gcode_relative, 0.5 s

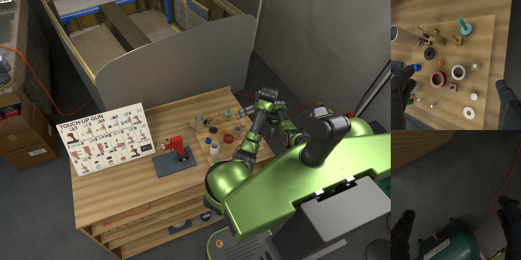R 634 -447 704, 28 -15 -95, 88 -37 31, 126, tips 0 -75 146, 12 74 147, -12 74 147. L 558 -176 1020, 33 42 -85, 2 -90 -44, 126, tips 0 73 146, 12 -72 147, -12 -72 147. Base. Camera -181 422 2066, 57 -22 -79, -37 -93 -1

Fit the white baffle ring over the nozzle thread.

T2 G91 G1 X-17.2 Y3.9 Z-9.2 A-4.1 B3.1 C1.4 S84.6
T2 M100 (thumb) 0.0 -17.2 0.4
T2 M100 (index) 0.0 17.3 0.4
T2 M100 (middle) 0.0 17.3 0.4
